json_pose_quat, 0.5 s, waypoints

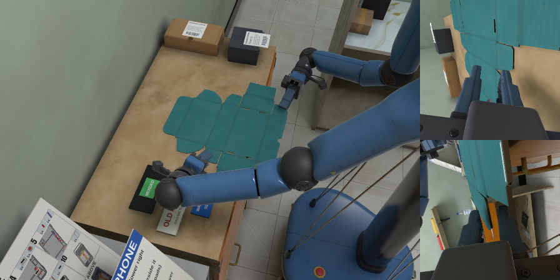R 378 -140 1, 24 94 -25, -1 -26 -97, 24. L 565 180 64, -15 -86 -48, 26 44 -86, 24. Base. Camera 379 818 1040, 16 -58 -80, -96 -27 1
{"right": {"position": [0.378, -0.140, 0.001], "rotation": [0.604, -0.787, 0.080, -0.093], "gripper": 0.024}, "left": {"position": [0.565, 0.180, 0.064], "rotation": [0.001, 0.154, 0.848, -0.508], "gripper": 0.024}, "base": [0.000, 0.000, 0.000]}

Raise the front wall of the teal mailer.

{"right": {"gripper": 0.000}, "left": {"position": [0.565, 0.181, 0.064]}}
